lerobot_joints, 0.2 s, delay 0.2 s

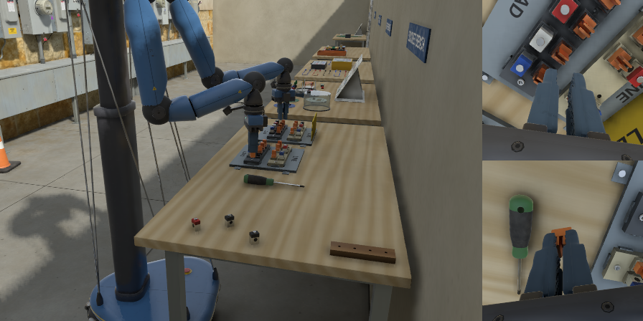R joints -19 -2 112 0 -110 5, 397 -108 107, 0 -1 -100, -24 97 0, 9. L joints 22 15 88 0 -103 -92, 498 382 97, 0 0 -100, 94 34 0, 14. Torso joints 818. Base. Camera 483 -1474 564, -9 93 -34, 100 9 0
{"right_j1.pos": -19.0, "right_j2.pos": -2.0, "right_j3.pos": 111.6, "right_j4.pos": -0.2, "right_j5.pos": -109.9, "right_j6.pos": 4.9, "right_grip.pos": 10, "left_j1.pos": 21.8, "left_j2.pos": 15.5, "left_j3.pos": 88.0, "left_j4.pos": 0.0, "left_j5.pos": -103.5, "left_j6.pos": -92.0, "left_grip.pos": 15, "t1.pos": 818.3, "forward.pos": 0.0, "left.pos": 0.0, "turn_left.pos": 0.0}

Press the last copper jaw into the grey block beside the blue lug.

{"right_j1.pos": -32.6, "right_j2.pos": 5.8, "right_j3.pos": 101.9, "right_j4.pos": 0.4, "right_j5.pos": -107.7, "right_j6.pos": 37.0, "right_grip.pos": 0, "left_j1.pos": 21.8, "left_j2.pos": 15.5, "left_j3.pos": 88.0, "left_j4.pos": 0.1, "left_j5.pos": -103.5, "left_j6.pos": -92.1, "left_grip.pos": 15, "t1.pos": 818.4, "forward.pos": 0.0, "left.pos": 0.1, "turn_left.pos": 0.0}
